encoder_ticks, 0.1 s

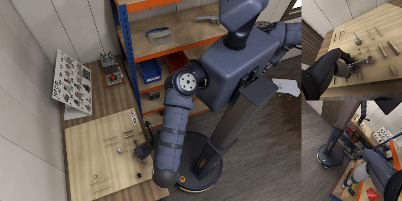R joints 72 143 -118 115 124 -70 -132, 17 -467 242, 0 0 -100, 13 99 0, 96, tips 15 -12 123, 21 106 124, 4 106 125, -13 107 122, -28 104 102. L joints -56 43 -13 116 -27 -70 146, 130 423 23, 21 0 -98, -6 -100 -2, 2, tips 16 -39 123, 23 -58 125, 6 -54 123, -10 -40 63, -21 -40 57. Torso joints 931. Base. Camera -236 559 1135, 47 -30 -83, -58 -81 -4
2866,3674,709,3362,3455,1254,549,96,15,-12,123,21,106,124,4,106,125,-13,107,122,-28,104,102,1413,2538,1897,3365,1744,1251,3713,2,16,-39,123,23,-58,125,6,-54,123,-10,-40,63,-21,-40,57,931,0,0,2048

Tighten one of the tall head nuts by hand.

2865,3675,710,3363,3454,1254,550,96,15,-12,123,21,106,124,4,106,125,-13,107,122,-28,104,102,1414,2539,1898,3363,1746,1253,3713,15,16,-31,124,24,-63,125,6,-64,125,-10,-40,65,-21,-40,58,931,0,0,2048
